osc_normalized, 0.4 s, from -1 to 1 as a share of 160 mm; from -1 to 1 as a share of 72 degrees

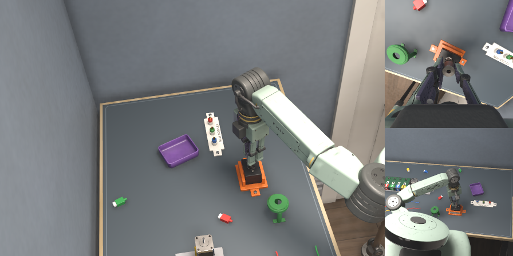R 651 -74 106, 0 0 -100, 35 -94 0, 24. Base. Camera 894 790 1190, -7 -67 -74, -98 19 -8

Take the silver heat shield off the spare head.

[0.063, -0.024, 0.206, 0.000, 0.000, 0.000, 0.99, 0.000, 0.000, 0.000]
